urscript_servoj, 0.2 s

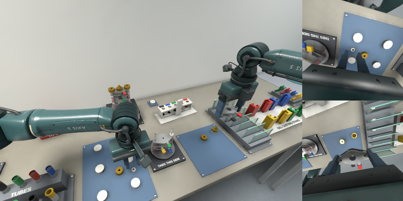R joints 101 50 -101 89 -83 88 -163, 510 -286 158, 0 0 -100, 35 -94 0, 82. L joints 75 28 -89 113 -104 90 105, 370 59 52, 0 0 -100, -35 94 0, 26. Torso joints 367. Base. Head 0 37. Camera 116 0 505, 80 0 -60, -1 -100 0
servoj([1.7621, 0.8748, -1.7591, 1.5459, -1.4463, 1.5321, -2.8435]) # right
rq_move(64) # right
servoj([1.3150, 0.4880, -1.5504, 1.9737, -1.8196, 1.5650, 1.8366]) # left
rq_move(195) # left
set_torso([0.367])
set_base([0.000, 0.000, 0.0000])
set_head([-0.0051, 0.6466])

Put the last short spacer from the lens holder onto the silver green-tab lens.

servoj([1.7629, 0.8745, -1.7589, 1.5462, -1.4459, 1.5331, -2.8430]) # right
rq_move(83) # right
servoj([1.2866, 0.4868, -1.5726, 1.9599, -1.8583, 1.5387, 1.8305]) # left
